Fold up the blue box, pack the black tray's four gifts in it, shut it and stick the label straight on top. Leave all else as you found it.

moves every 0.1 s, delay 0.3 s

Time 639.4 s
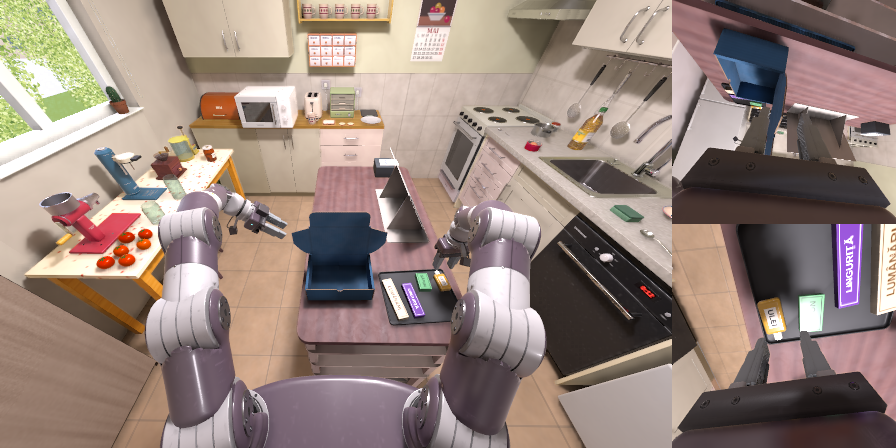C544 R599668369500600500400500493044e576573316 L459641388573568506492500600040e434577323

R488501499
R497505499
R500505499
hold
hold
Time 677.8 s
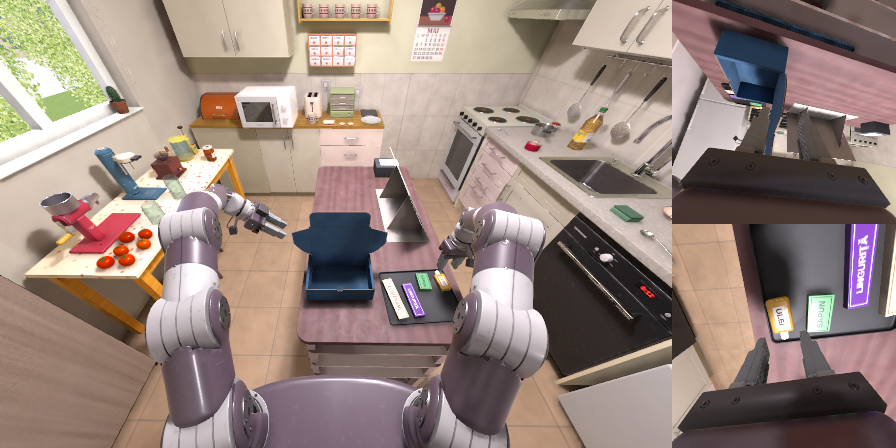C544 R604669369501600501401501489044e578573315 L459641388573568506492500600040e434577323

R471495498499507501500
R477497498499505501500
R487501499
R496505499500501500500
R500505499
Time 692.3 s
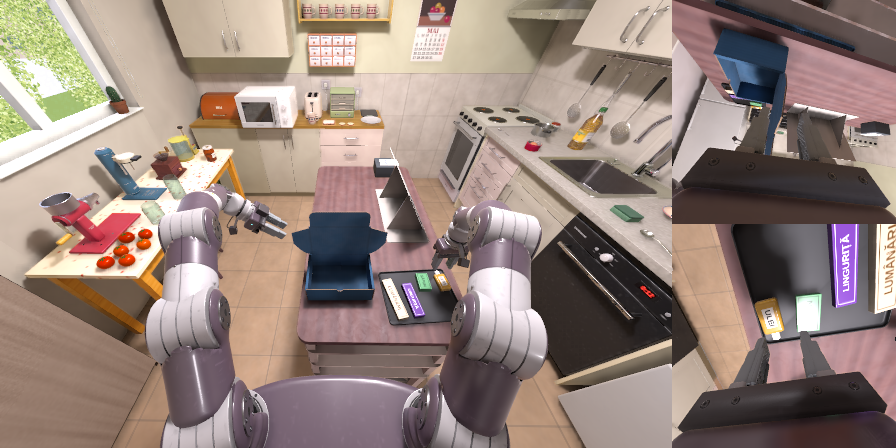C544 R598668369501600501400501495044e574571315 L459641388573568506492500600040e434577323

R496506499
R500505499
hold
hold
hold
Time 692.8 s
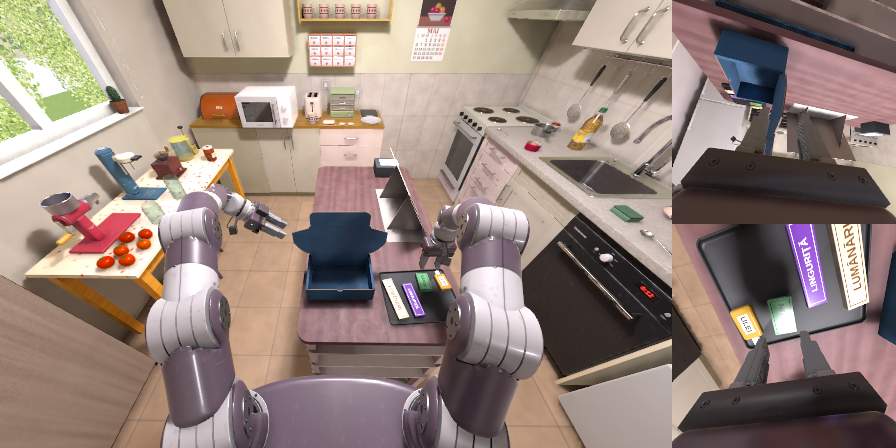C544 R588668369500600500400500503044e569570316 L459641388573568506492500600040e434577323

R508498499501498500500
R517497499501496500500
R526496499501494499500
R531495499501493499500
R529495499501493499500
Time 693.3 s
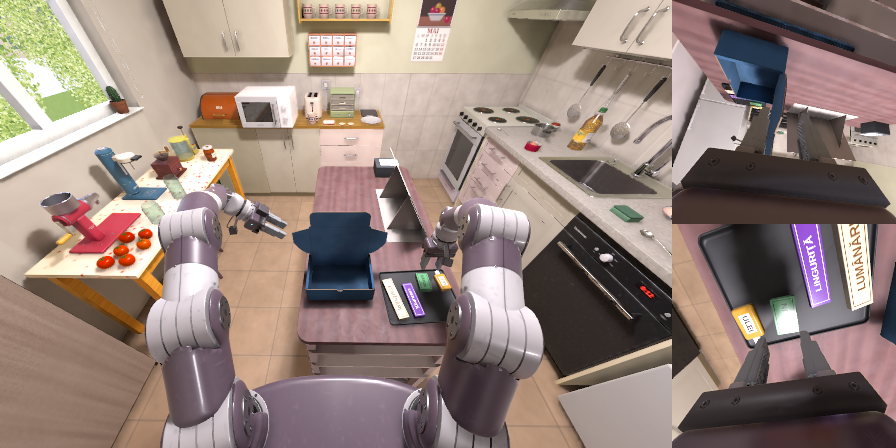C544 R590669369500600500400500501044e570570316 L459641388573568506492500600040e435577323

R522497498500495499500
R512501499500497500500
R504506499
hold
hold
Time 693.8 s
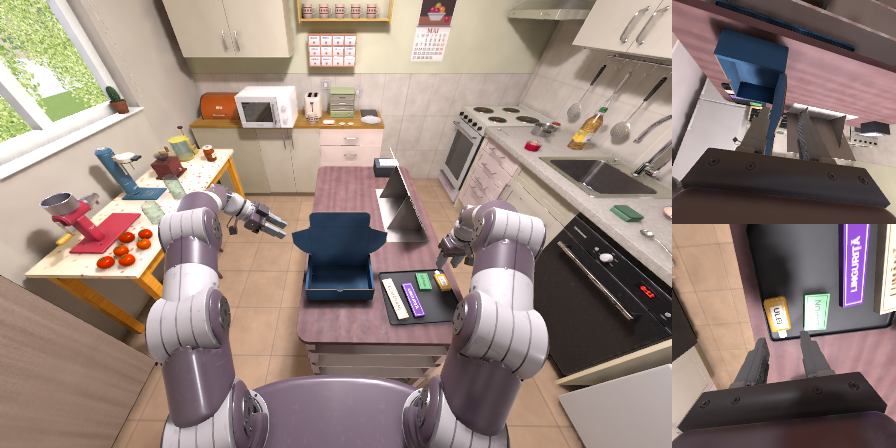C544 R604667369501600501400501490044e577572315 L459641388573568506492500600040e434577323

R499499498
hold
R498499499
R492498499500502500500
R483497499500504500500
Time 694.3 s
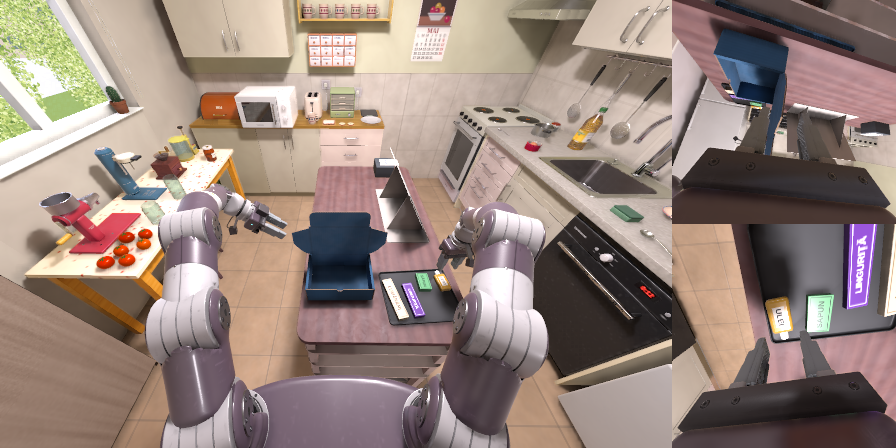C544 R604669369500600501401500489044e578573315 L459641388573568506492500600040e434577323

R474496499500506500500
R468496499499507500500
R470495499499507501500
R477497499499505501500
R487502498
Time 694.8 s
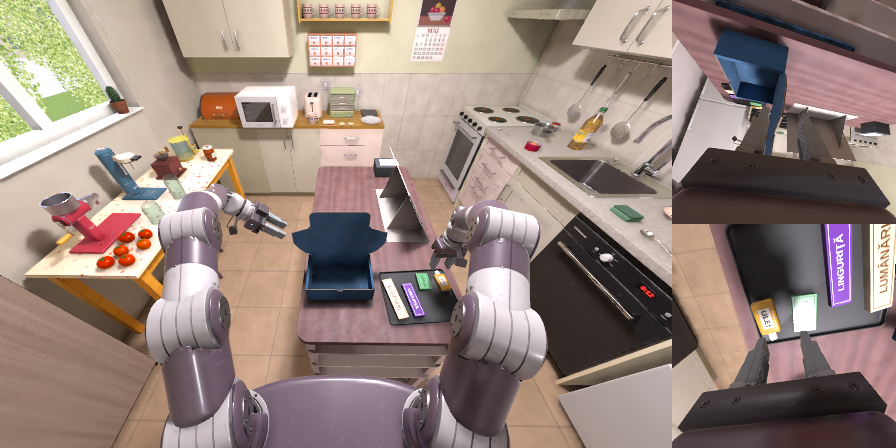C544 R596668369501600501400501496044e574571315 L459641388573568506492500600040e434577323

R496506498500501500500
R500504499
hold
R500499499
hold
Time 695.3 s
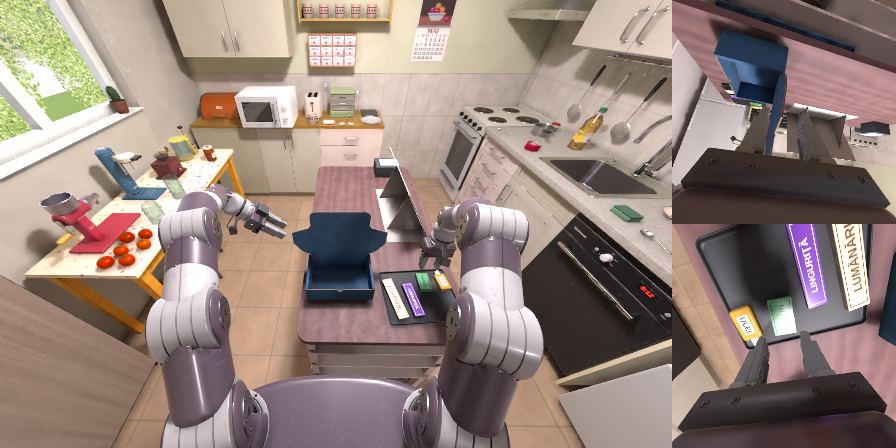C544 R588669369500600500400500503044e569570316 L459641388573568506492500600040e434577323

R501499499
R508498499500498500500
R517497499500496500500
R526496500501494500500
R531496500501493500500
R530496499501493499500
R523497499501495499500
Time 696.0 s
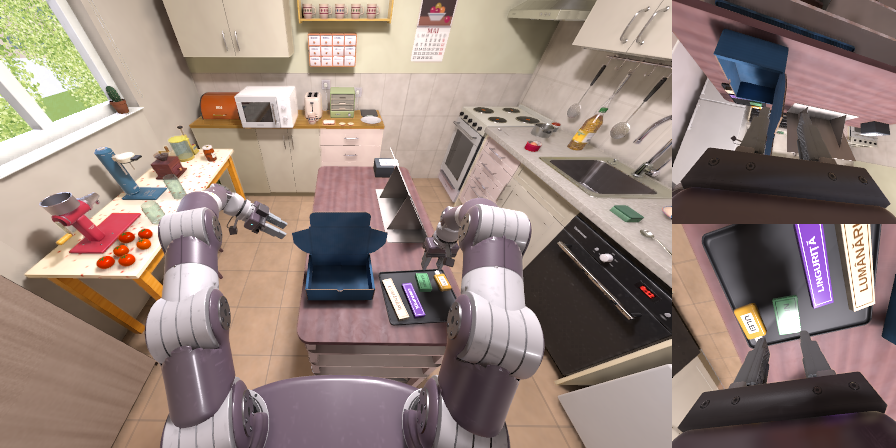C544 R591668369500600500400500500044e571570316 L459641388573568506492500600040e434577323

R512501499501497499500
R504505499
R500504499
hold
hold
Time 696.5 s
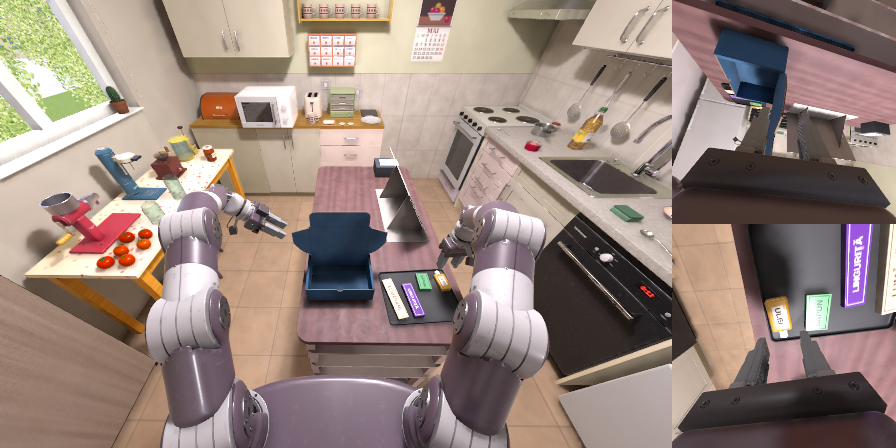C544 R604668369500600501401501489044e577573315 L459641388573568506492500600040e434577323

hold
R492498499500502500500
R483496499499504501500
R473495499499506501500
R468495498499508501500
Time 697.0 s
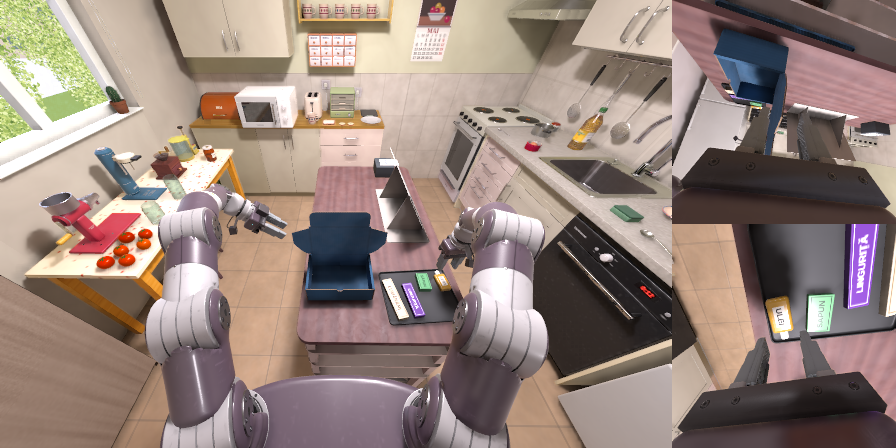C544 R604669369501600502401501490044e577573315 L459641388573568506492500600040e434577323

R470495498499507500500
R477497498499505500500
R487501499500503501500
R496506499
hold
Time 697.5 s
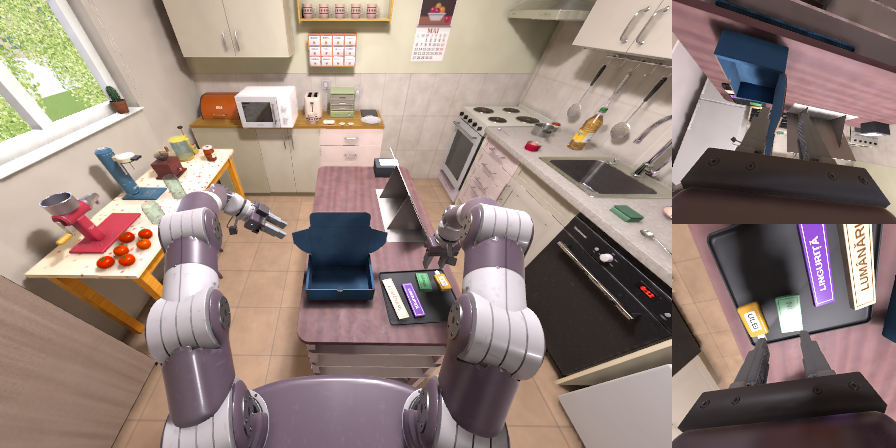C544 R590667369501600500400501501044e571570315 L459641388573568506492500600040e434577323

R501501499
hold
R500499499
R501499499
R508498499500498500500
R517497499500496499500
R526496499501494499500
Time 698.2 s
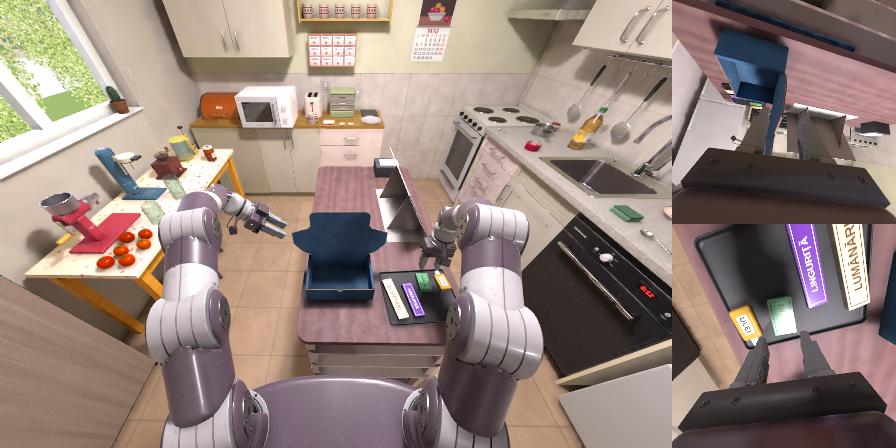C544 R588669369500600500400500503044e569570316 L459641388573568506492500600040e434577323

R531496499501492500500
R529496498501492500500
R523497498501494499500
R513501499
R504505499
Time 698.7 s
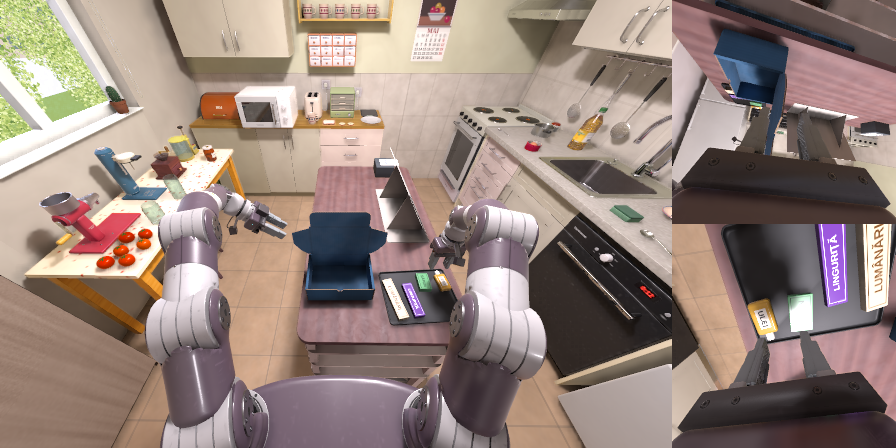C544 R598668369500600500400500494044e574571315 L459641388573568506492500600040e434577323

R500504499
R499501499
hold
hold
R491498499500502500500
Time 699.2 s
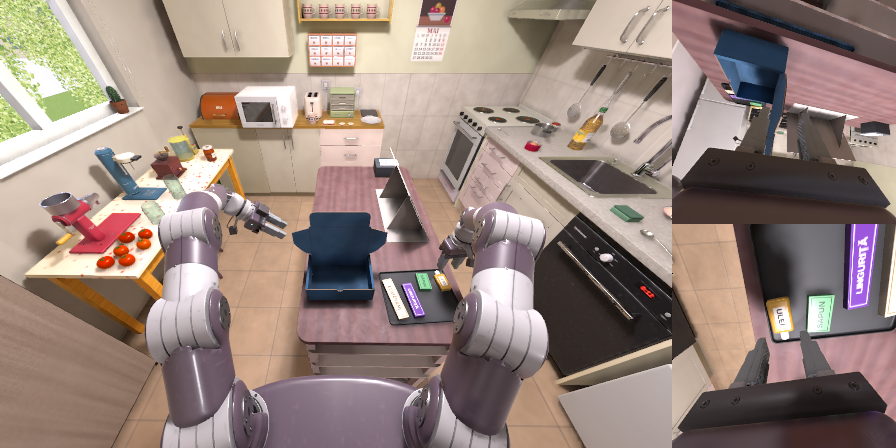C544 R604669369501600501401501489044e578573315 L459641388573568506492500600040e434577323

R482497499500504500500
R473496499499506500500
R468495499499508501500
R470495499499507501500
R477497499499506501500
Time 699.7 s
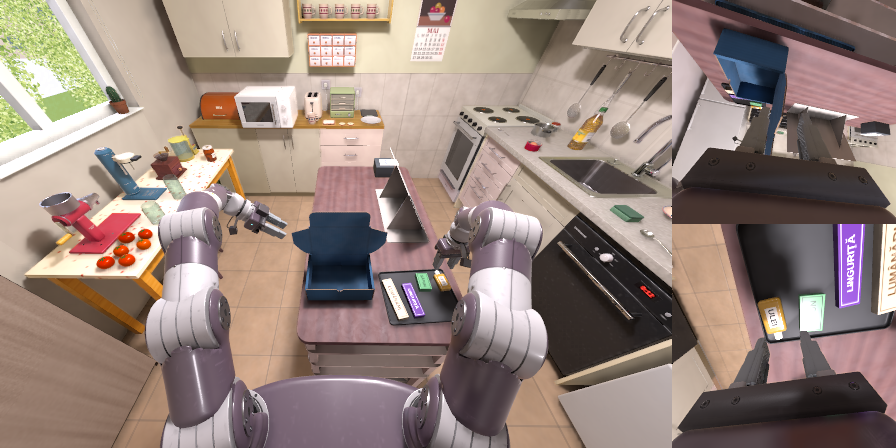C544 R599668369501600501400501493044e575572315 L459641388573568506492500600040e434577323

R487502499
R496506499
hold
hold
R500499499
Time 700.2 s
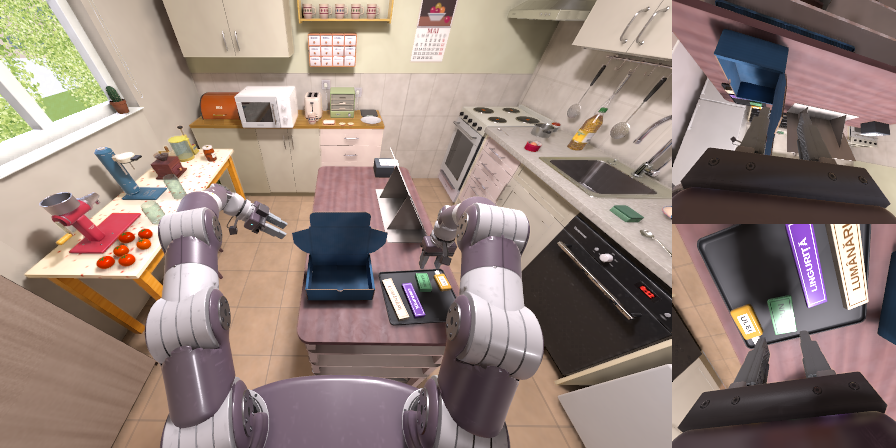C544 R588668369500600499400500503044e569569316 L459641388573568506492500600040e435577323

hold
R501499499
R508498499501498500500
R517497499501496500500
R526496499501494499500
R532496498501492499500
R530496498501493499500
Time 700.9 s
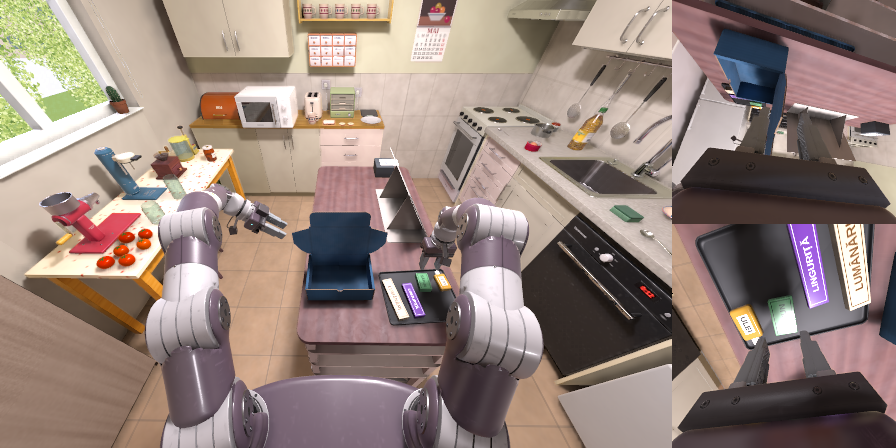C544 R589669369500600500400500502044e570570316 L459641388573568506492500600040e434577323

R523497499501495500500
R512501499500497500500
R503506498
R500504499
hold
